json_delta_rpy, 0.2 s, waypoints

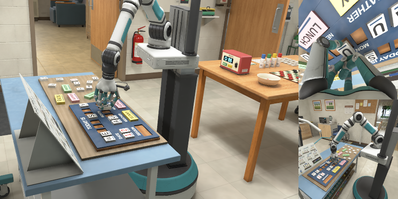R 465 355 66, 8 -8 -99, 99 14 7, 35, tips 0 -37 146, -20 7 93, 11 16 148, -11 17 148, 13 4 122. Base. Camera 769 1767 684, -33 -87 -37, -94 33 7

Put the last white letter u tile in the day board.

{"arm": {"position": {"x": 0.5, "y": -0.7, "z": -7.6}, "rotation": {"roll": -0.3, "pitch": -1.2, "yaw": 0.0}, "grip": 0.13, "thumb": {"thumb_x": 0.0, "thumb_y": 10.2, "thumb_z": -3.6}, "index": {"index_x": 0.1, "index_y": -0.2, "index_z": 0.4}, "middle": {"middle_x": -2.9, "middle_y": -6.6, "middle_z": -3.1}, "ring": {"ring_x": 2.8, "ring_y": -8.3, "ring_z": -3.6}, "little": {"little_x": 0.8, "little_y": 0.7, "little_z": -1.4}}, "base": {"forward": 0.0, "left": 0.1, "turn_left": 0.0}}
